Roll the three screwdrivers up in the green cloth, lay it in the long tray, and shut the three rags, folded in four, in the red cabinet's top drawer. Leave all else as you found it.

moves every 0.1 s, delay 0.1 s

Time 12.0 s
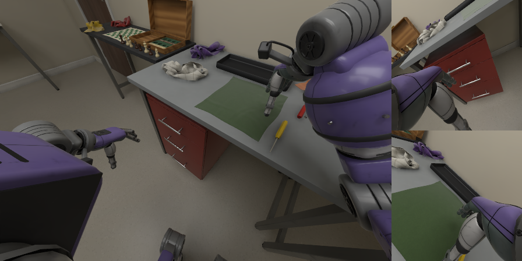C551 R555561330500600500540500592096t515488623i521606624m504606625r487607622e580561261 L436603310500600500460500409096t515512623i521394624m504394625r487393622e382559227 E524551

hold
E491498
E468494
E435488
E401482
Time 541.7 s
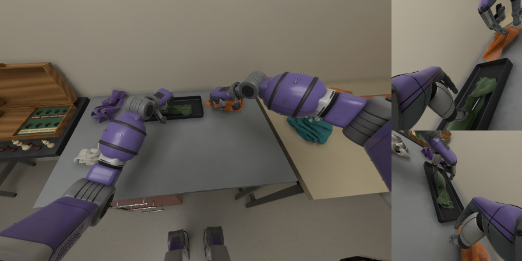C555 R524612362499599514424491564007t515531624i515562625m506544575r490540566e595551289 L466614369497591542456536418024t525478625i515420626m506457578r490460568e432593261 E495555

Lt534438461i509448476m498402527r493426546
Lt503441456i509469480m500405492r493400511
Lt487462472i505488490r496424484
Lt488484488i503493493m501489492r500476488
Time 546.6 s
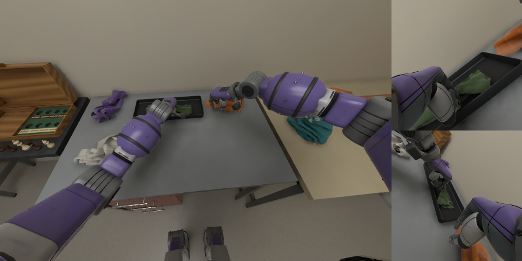C555 R524612362499599514424491564007t515531624i515562625m506544575r490540566e595551289 L471628370500597524499524403000t521456581i518454624m506456574r490460566e436590267 E495555

L500496498
L500493496
L500490495
L498485494499504500500
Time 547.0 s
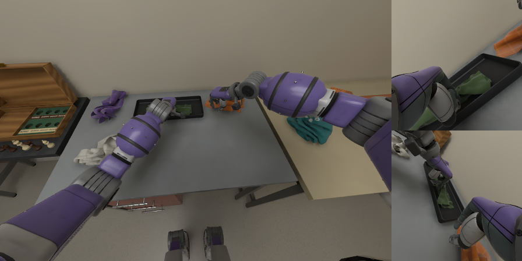C555 R524612362499599514424491564007t515531624i515562625m506544575r490540566e595551289 L471626369500597525499525403000t521456581i518454624m506456574r490460566e435590267 E495555

L495481493498508500500
L490477493498510500500
L487476493498511500500
L485480495498512500500
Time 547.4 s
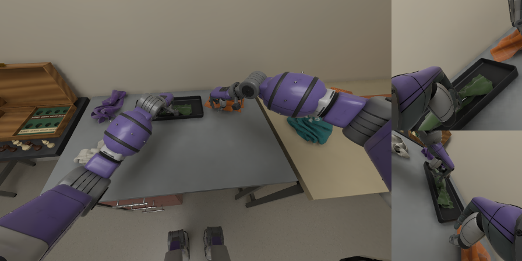C555 R524612362499599514424491564007t515531624i515562625m506544575r490540566e595551289 L468618366502597522488523403000t521456581i518454624m506456574r490460566e429588267 E495555

L484486497497512501500
L482491499497513501500
L479492499497514501500
L475493499497515500500
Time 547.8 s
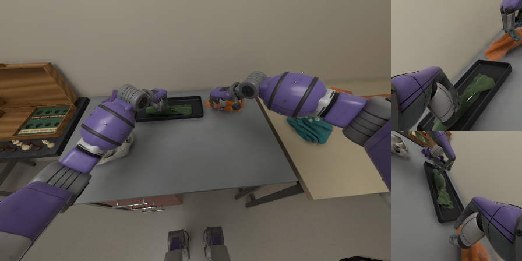C555 R524612362499599514424491564007t515531624i515562625m506544575r490540566e595551289 L461612364505598518470519406000t521456581i518454624m506456574r490460566e418582268 E495555

L474494498498514500500
L472494498498514500500
L472496498498513500500
L475497499498511500500
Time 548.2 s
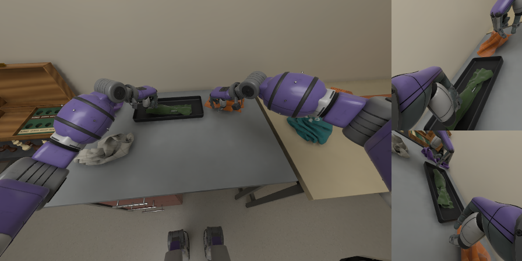C555 R524612362499599514424491564007t515531624i515562625m506544575r490540566e595551289 L450609363507599514451516414000t521456581i518454624m506456574r490460566e409575268 E495555

L481499499498508501500
L489499500499505500500
hold
L500501500500500500500
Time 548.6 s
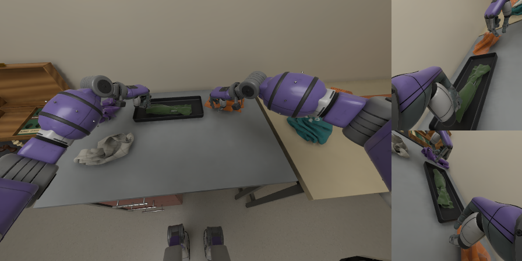C555 R524612362499599514424491564007t515531624i515562625m506544575r490540566e595551289 L443609363508599511442514419000t521456581i518454624m506456574r490460566e405572268 E495555

hold
hold
B500497500
B500492500
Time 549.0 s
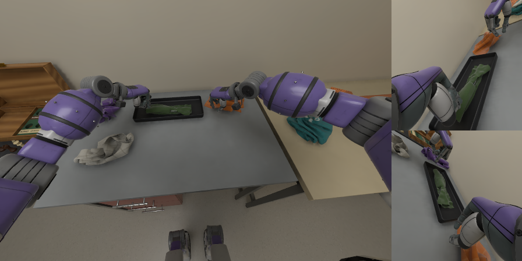C555 R524612362499599514424491564007t515531624i515562625m506544575r490540566e595551289 L443609363508599511443514419000t521456581i518454624m506456574r490460566e406572268 E495555

B500486500
L502499500 B500480500
B500475500
B500471500
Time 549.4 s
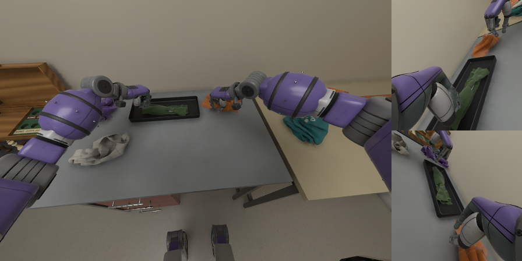C555 R524612362499599514424491564007t515531624i515562625m506544575r490540566e594551289 L444609363508599511443514419000t521456581i518454624m506456574r490460566e404572268 E495555

B501467500
L501500500 B501465500
B500464500
B500463500
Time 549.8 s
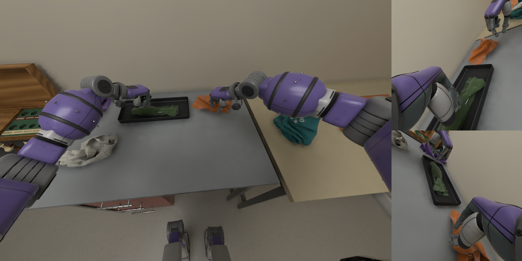C555 R524612362499599514424491564007t515531624i515562625m506544575r490540566e593551289 L444609363508599511443514419000t521456581i518454624m506456574r490460566e403572268 E495555

B500464501
B500465501
B500469500
B501472500
